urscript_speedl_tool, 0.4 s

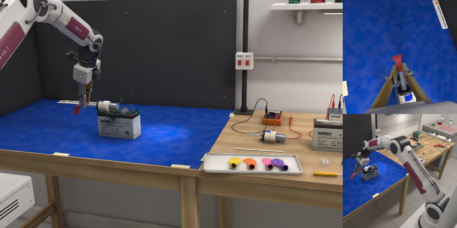R -349 400 1555, -22 90 37, 36 -28 89, 16. Camera 1310, -1 28 96, 100 3 0

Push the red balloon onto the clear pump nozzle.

speedl(in_tool([-0.033, -0.004, 0.000, -0.01, -0.02, -0.01]), a=5)
rq_move(255)
